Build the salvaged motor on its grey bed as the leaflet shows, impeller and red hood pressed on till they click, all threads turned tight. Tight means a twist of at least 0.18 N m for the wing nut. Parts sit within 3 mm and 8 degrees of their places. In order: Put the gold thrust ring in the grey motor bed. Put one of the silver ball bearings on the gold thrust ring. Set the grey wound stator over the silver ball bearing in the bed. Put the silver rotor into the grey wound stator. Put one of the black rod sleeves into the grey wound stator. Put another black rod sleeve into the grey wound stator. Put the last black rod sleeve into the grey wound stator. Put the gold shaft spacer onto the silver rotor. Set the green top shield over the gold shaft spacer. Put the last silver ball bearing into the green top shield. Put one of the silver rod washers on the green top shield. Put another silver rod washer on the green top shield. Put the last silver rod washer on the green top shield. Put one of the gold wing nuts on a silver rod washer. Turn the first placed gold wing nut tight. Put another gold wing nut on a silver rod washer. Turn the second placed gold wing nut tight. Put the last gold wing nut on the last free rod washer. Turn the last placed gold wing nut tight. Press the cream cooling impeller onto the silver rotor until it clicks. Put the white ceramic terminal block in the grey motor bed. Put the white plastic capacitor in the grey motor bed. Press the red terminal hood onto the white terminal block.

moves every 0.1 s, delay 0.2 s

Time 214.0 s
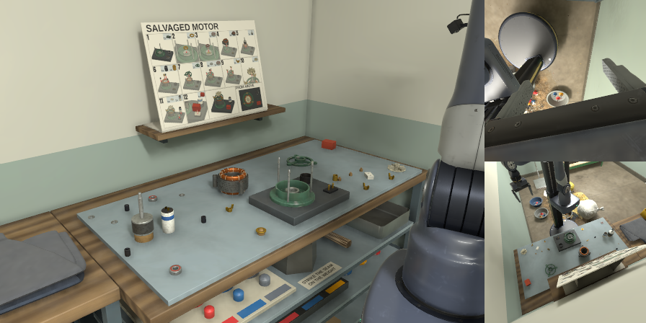C520 R636542476501600500549500587110e594474404

hold
B504503500
B515509500
B528517500
R495499500 B539524500
B545528501
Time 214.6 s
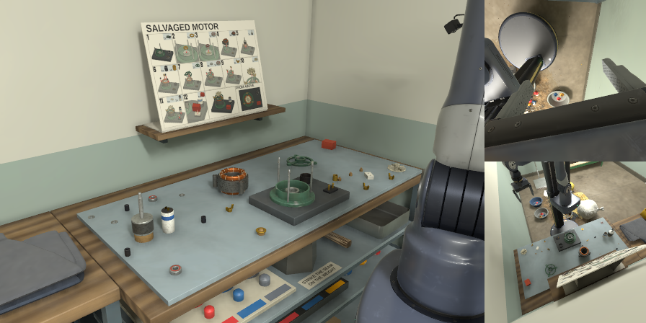C520 R632542476500600500549500587110e591474404

B545528501
B540525500
B530519500
B517511500
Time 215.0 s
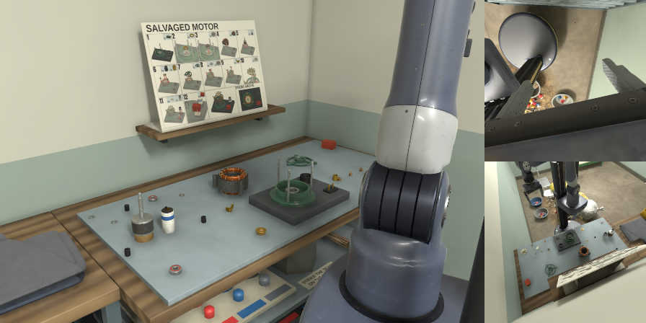C520 R609541475501600500549500587110e570473403

hold
hold
hold
hold
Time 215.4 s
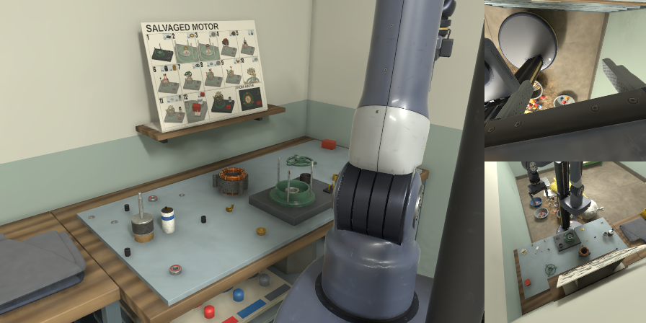C520 R602541475501600500549500587110e560473402

hold
hold
R486508497500500500495
R472516495500500500488
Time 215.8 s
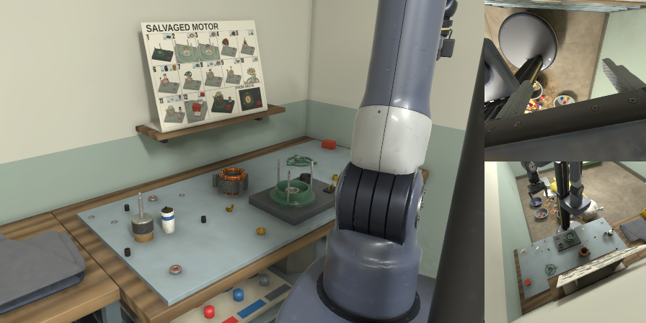C520 R602541475501600500549500587110e560474402

R462523494
R459527493500500500494
R456530492
R458529493500500501493
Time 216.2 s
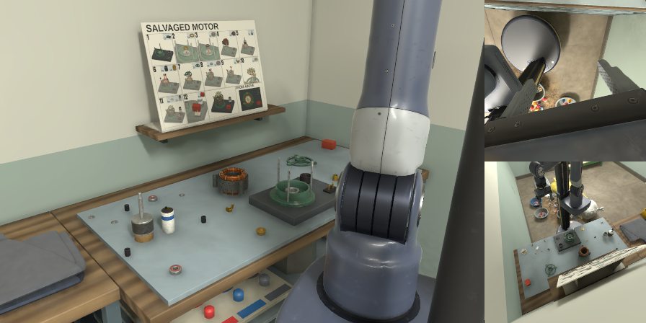C520 R590550473501600500549500587093e557473399

R458529493
R457530493500500500493
R457530493500500500500
R458530493500500501494
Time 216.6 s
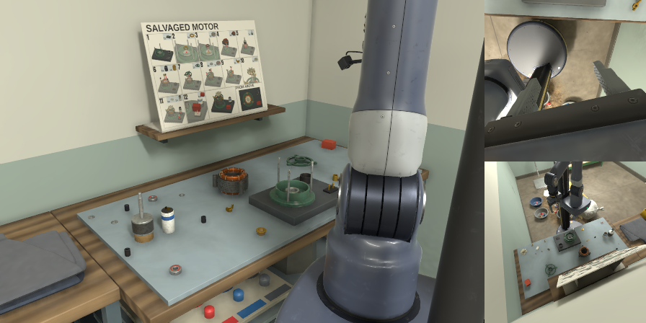C520 R571563470501600500549500587080e553472395

R458529493
R458530493500500501493
R458530492
R459530493500500500494
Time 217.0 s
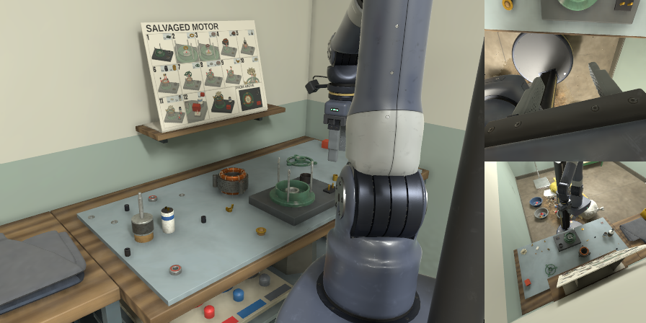C520 R553576467501600500549500587067e551472396

R459531494
R460533494500500501493
R461535494
R463536494500500501493
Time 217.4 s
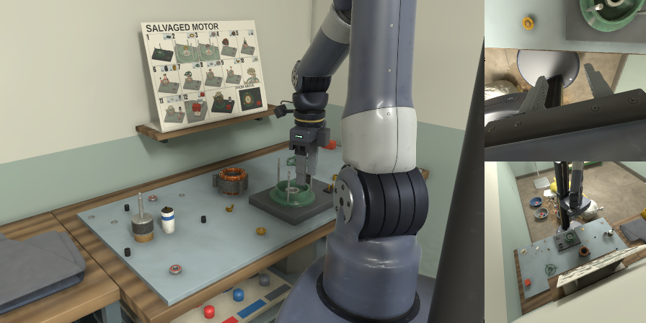C520 R535589464501600500549500587054e548473403

R464537494
R466536494500500501497
R472532496
R480526498
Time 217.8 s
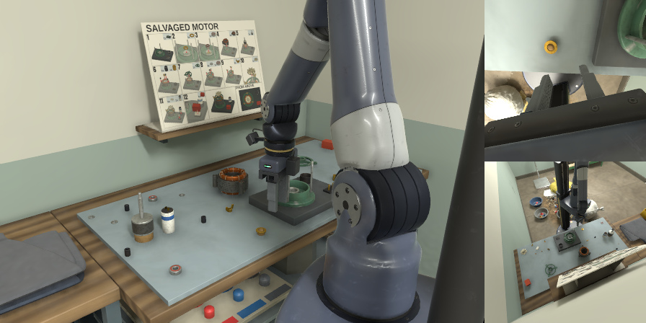C520 R519605461501600500549500587042e539477416

R489515499
hold
hold
hold
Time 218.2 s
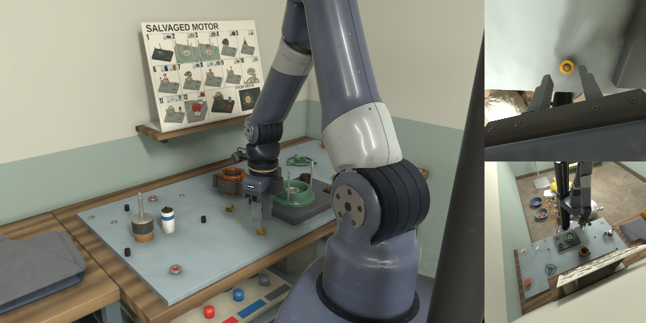C520 R511615460500600500549500587042e531482425

hold
hold
R500505502
R499511504
R499513504
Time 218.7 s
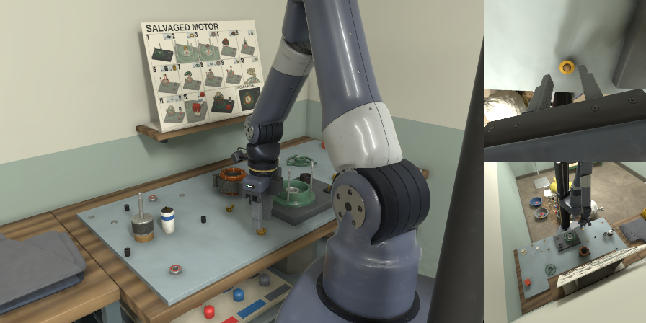C520 R511614460500600500549500587042e531482425

R499511503501500500500
R500507501
hold
hold
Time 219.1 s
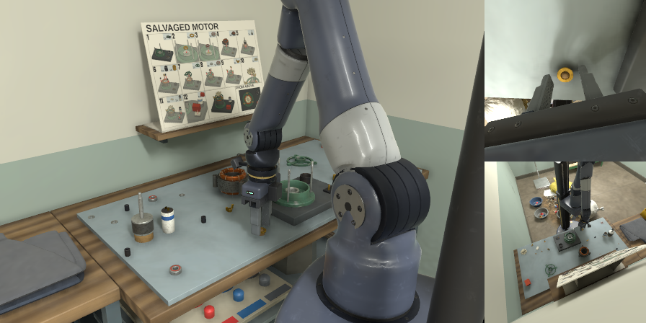C520 R511619462500600500549500587042e529485429

R501499499500500500460
R500500499500500500460
R500500500500500500463
hold
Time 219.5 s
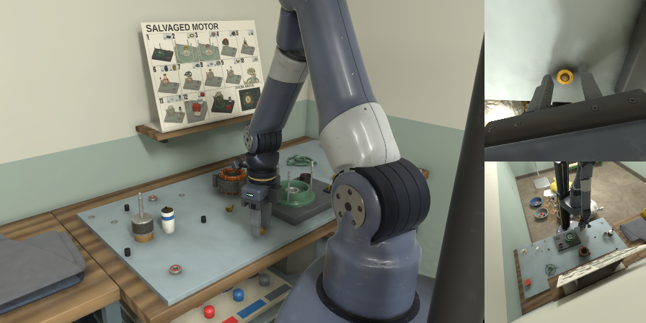C520 R511620462500600500549500587036e528486430

hold
hold
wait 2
R501483500
R502466502
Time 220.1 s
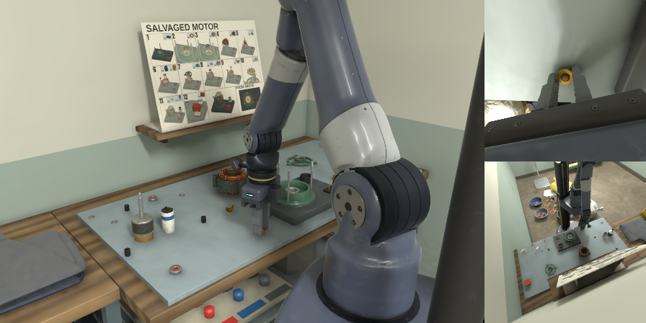C520 R511620462500600500549500587023e528486430

R506457509
R511458518
R516458525
R518461529
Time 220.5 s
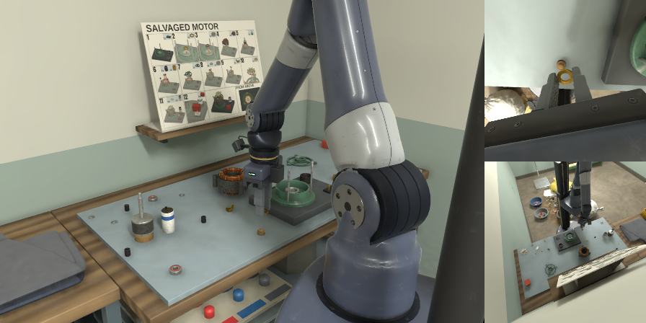C520 R513606465500600501549500587023e534480421

R519463532
R521466534500499500500
R524477537
R527490541
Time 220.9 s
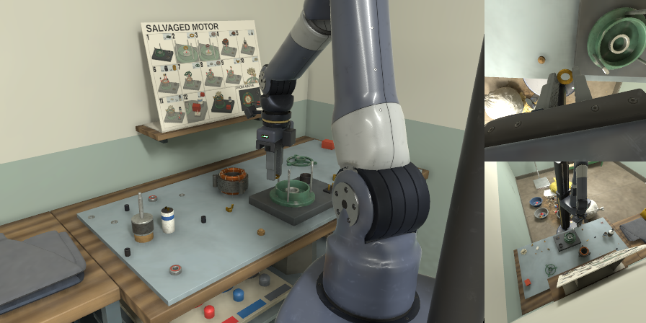C520 R521589477500600500549500587023e541477416

R527503542
R523515538
R515531524
R506544508
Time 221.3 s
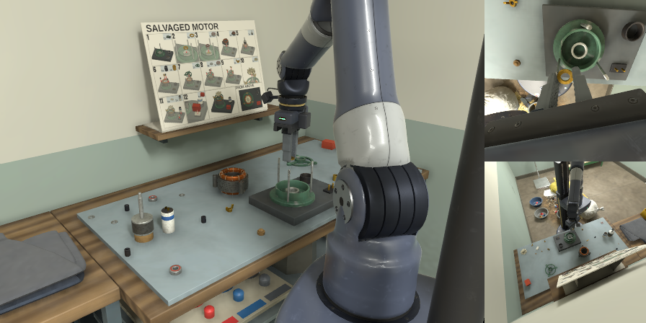C520 R532586494500600500548501588023e544480424

R501542500
R499531499
R499517498
hold
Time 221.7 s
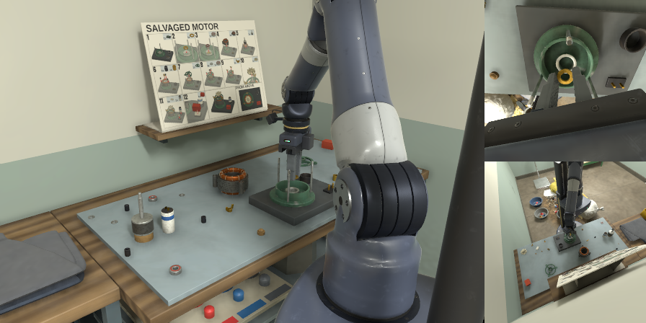C520 R535602499500600500548500588023e544487437

hold
hold
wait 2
R500505502
R500511504
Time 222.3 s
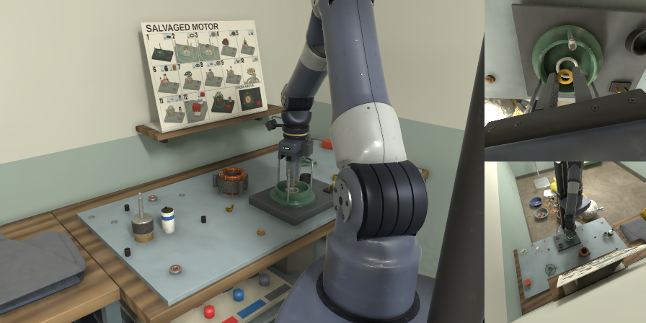C520 R534605499500600500548500588023e543488439

R500512503
R500509501501500499500
hold
R500501499
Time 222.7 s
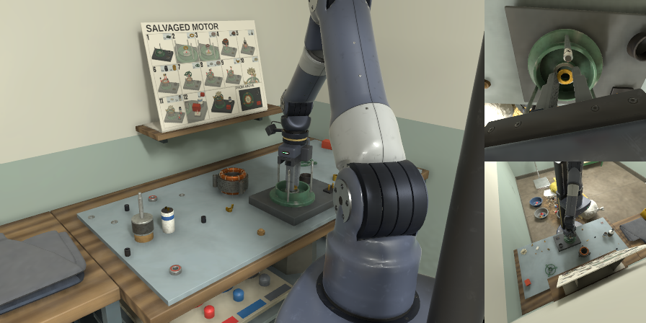C520 R534609500500600500548500588023e543490442

hold
hold
R500500499500500500510
R500500499500500500509
hold
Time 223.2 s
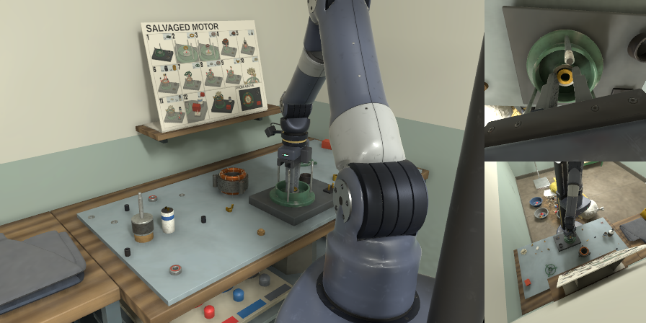C520 R534610500501600501548499588024e543491442

hold
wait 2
R501485500
R500468500
R500456500
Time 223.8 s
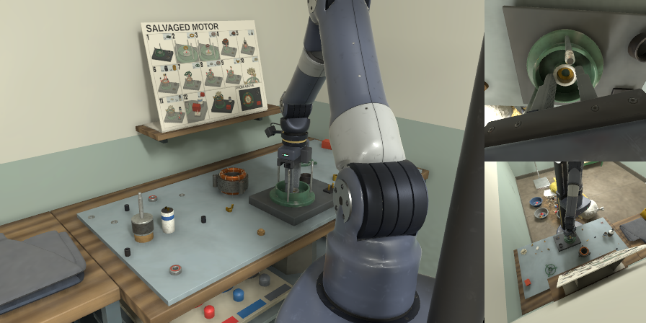C520 R534610500501600501548499588032e543491442

R500450499
R499449498
R495453495
R484473482
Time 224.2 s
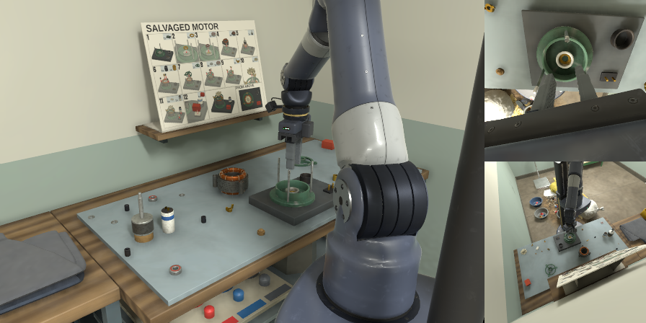C520 R534590500501600501548499588032e544484433

R472495468499500500503
R466508461
R466510461
R466510461
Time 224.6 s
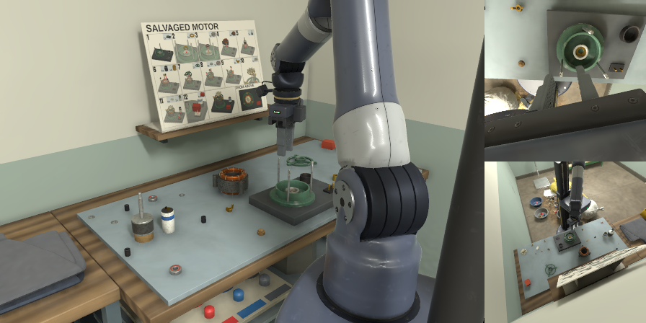C520 R526581490501600501548499588035e543479422

R466510461
R466509461
R467510461500500501503
R467512462
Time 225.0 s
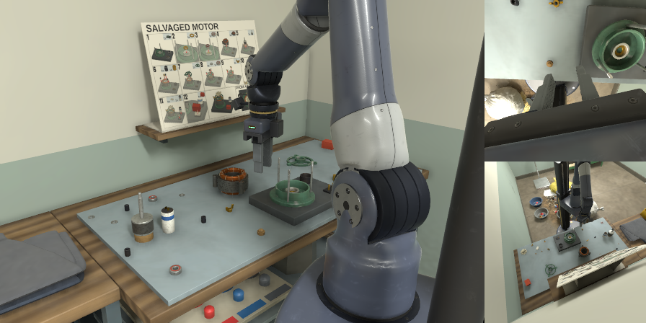C520 R511586474501600501548499588035e539477414

R467515463
R468518464
R469522464
R470523465
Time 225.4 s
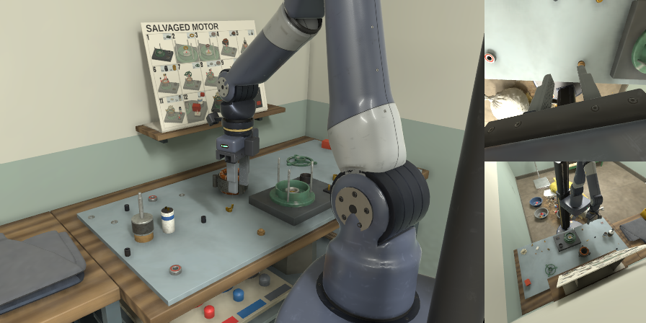C520 R496592457501600501548499588038e535476409

R470522466499500500503
R469522465
R469523465
R469523465
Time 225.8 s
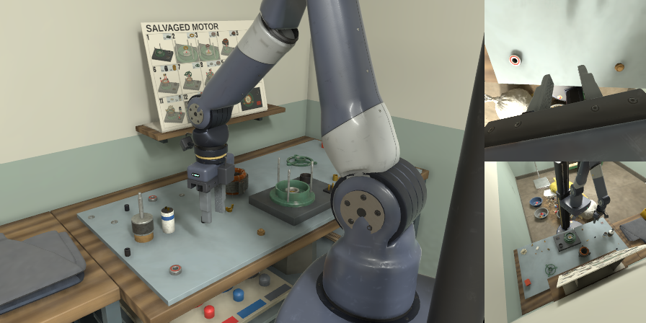C520 R483602442501600501548499588041e526478408

R470523466
R476521472
R482518480
R490510490
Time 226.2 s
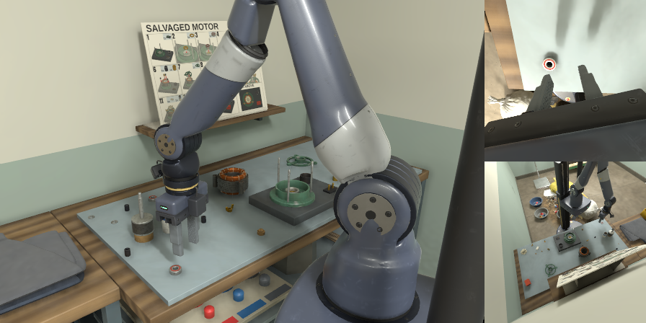C520 R470612427501600501548499588041e513483407

hold
hold
hold
hold
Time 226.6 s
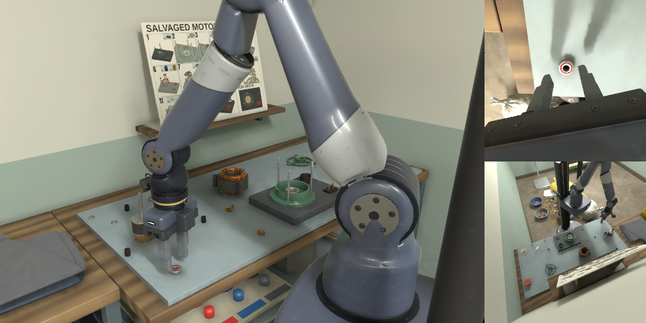C520 R466615423501600501548499588041e507485406

hold
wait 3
R501505502
R500511504500499501500
R499513503
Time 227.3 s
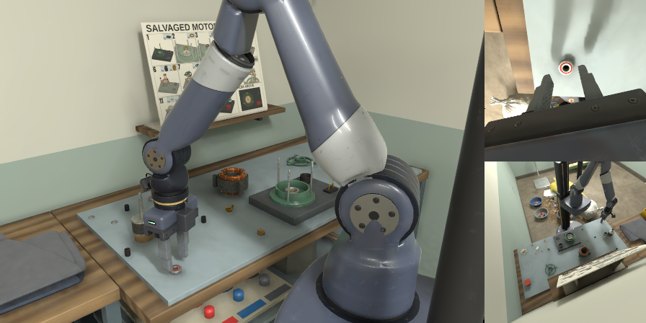C520 R466616423500600500548500588041e507485406

R500511502
R501506501
hold
hold
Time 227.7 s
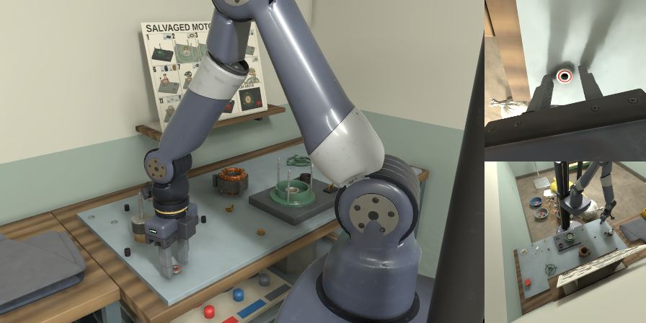C520 R465621425500600500547500588041e503488408

R500500500500500500460
R500500500500500500460
R501499500500500500462
R501499500
hold
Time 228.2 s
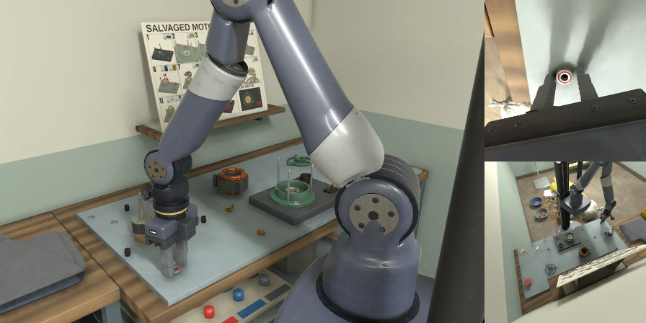C520 R465621425500600500547500588029e503489408

hold
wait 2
R509490510
R519481520
R527477528
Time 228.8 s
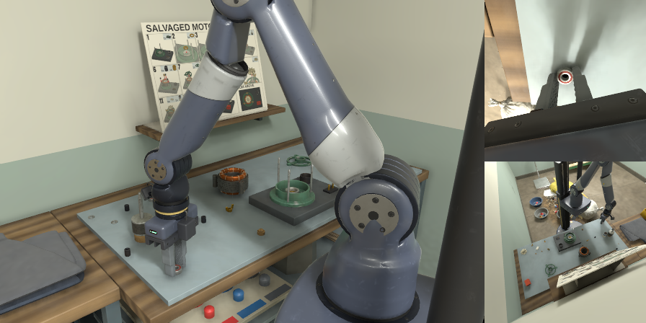C520 R465621424500600500547500588024e503489408

R530478533
R532478535
R533478535
R533478535
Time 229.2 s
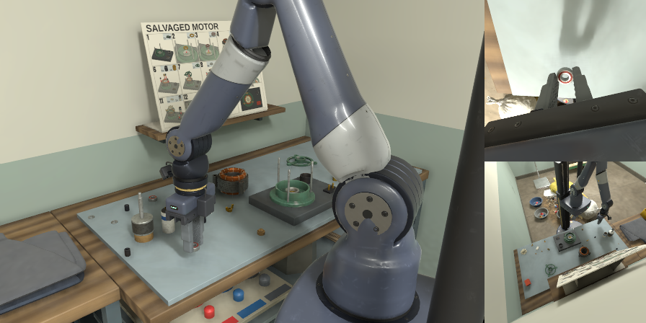C520 R476612436499600500547500588024e514483411

R532478536
R532478536
R532478536
R533478536
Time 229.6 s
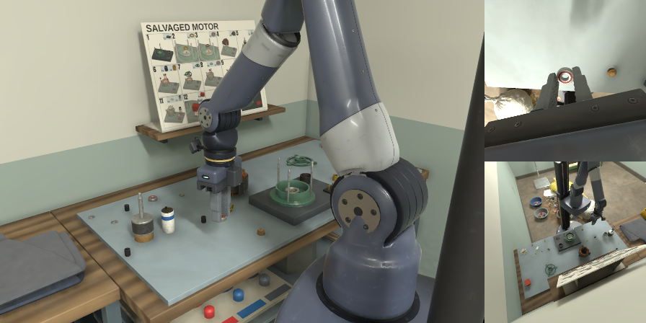C520 R490603451499600500547500588024e527479413

R533478536
R532478536501500500500
R532479536
R533481537
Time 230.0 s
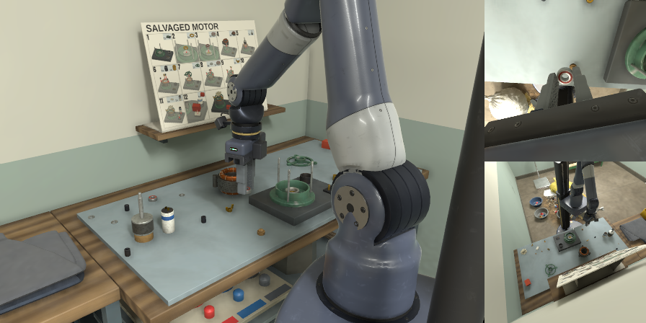C520 R504593466499600500547500588024e535477413

R533484537
R534490538
R535497539
R534505537
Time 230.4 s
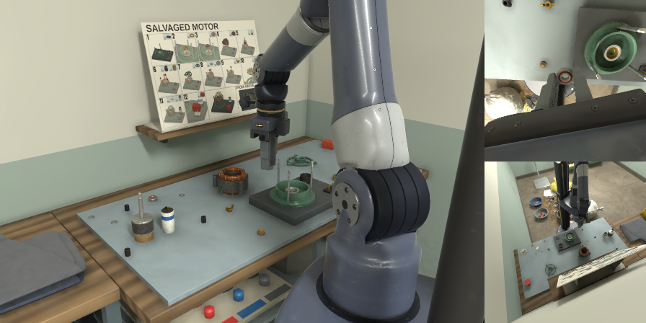C520 R518585482499600500547500588024e541477417

R531513533
R520528521
R508541509
R502541501
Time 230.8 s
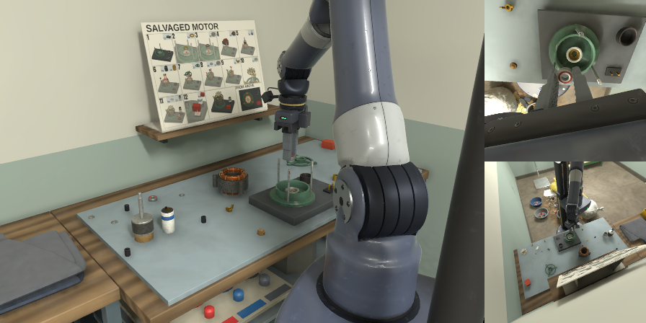C520 R533587498499600500547500588024e544482428

R500531499
R499516499
hold
hold
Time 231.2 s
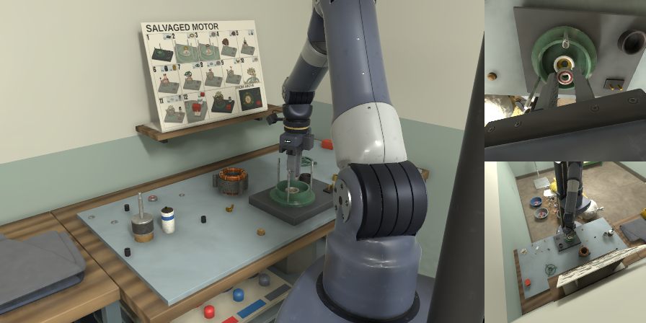C520 R535603500500600500547500588024e544488438

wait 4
R500499499
hold
hold
R500505499
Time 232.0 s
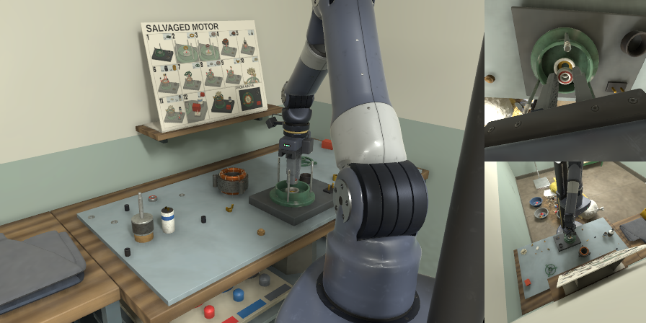C520 R535604500500600500547500588024e544488439

R500511499
R499512499
R499509499
R500507499
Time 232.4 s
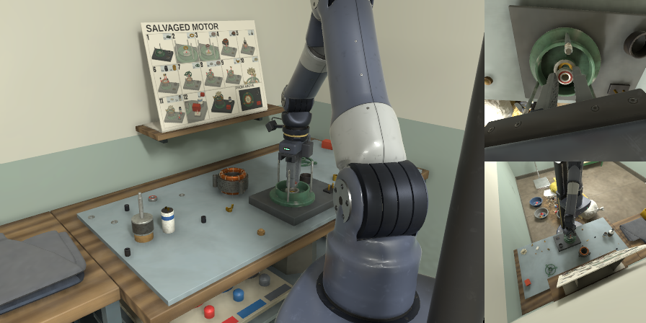C520 R534607500500600500547500588024e543489440

R501505500
hold
hold
R500500499
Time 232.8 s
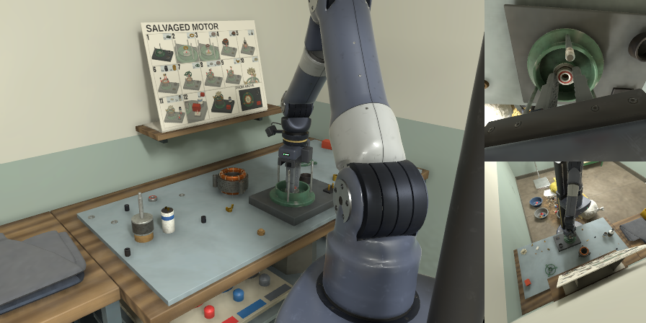C520 R534610500500600500547500588024e543490442

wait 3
R500500499500500500510
hold
hold
R500499500
hold
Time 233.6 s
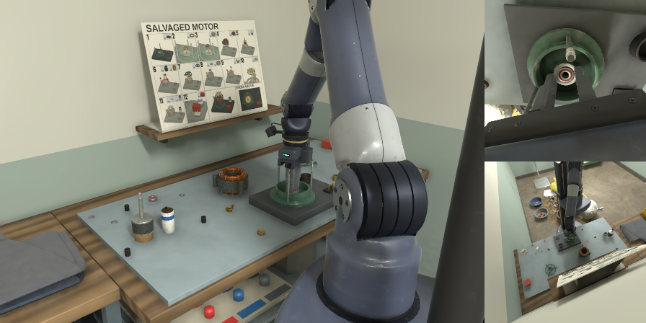C520 R534610499500600501547500588034e543491442

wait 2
R500484500
R500467500
R500455500
R500451499
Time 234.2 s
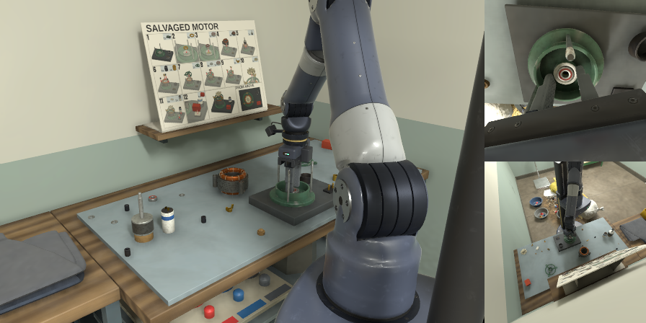C520 R534608500500600500547500588034e543490441

R498449501500499500500
R493453504500497500518
R478476513500493500500
R463498522500488500530
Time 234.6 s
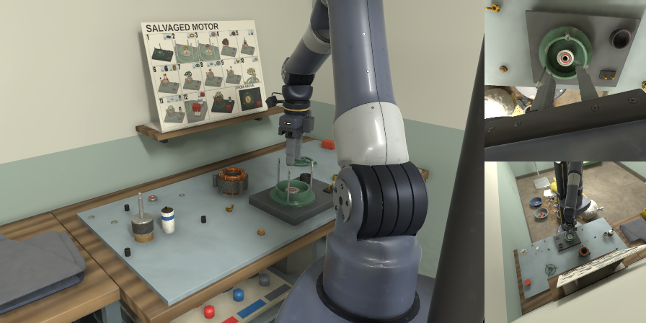C520 R534587500500600501547499588034e545482430

R455511526499486500500
R455514526500486500528
R459521523500486500500
R462527522500486500527
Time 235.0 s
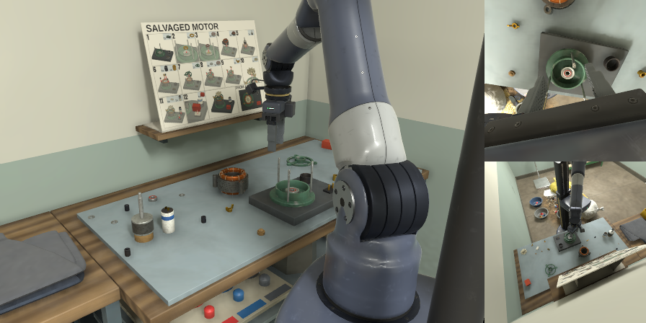C520 R520582508500600500533500594066e539486435

R463531522501486501500
R465531520501486501517
R472527516501489501500
R479523512501492501500
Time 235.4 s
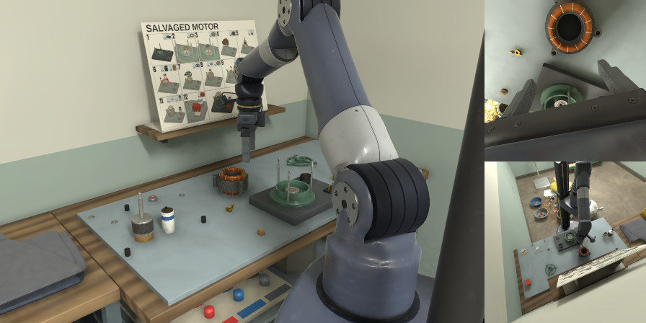C520 R503593518500600500512500599101e529498447

R490512506501496501500
R497504501
R501499499500500500500
hold
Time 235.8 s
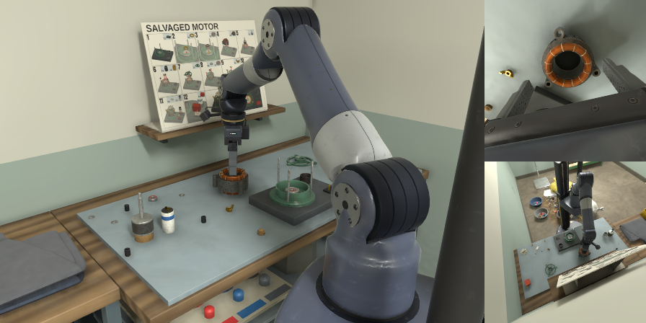C520 R494603524500600500500500600110e523507454

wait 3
R501499499
hold
R501499499
hold
hold
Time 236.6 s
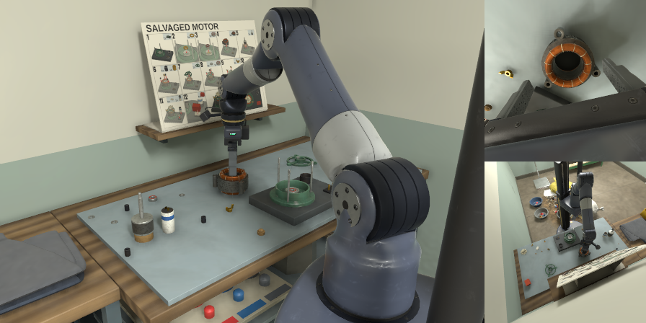C520 R494603524500600500500500600110e523507454

R500508502500501500500
R499517504500503500500
R499521503
R500521500
R500520499501500500500
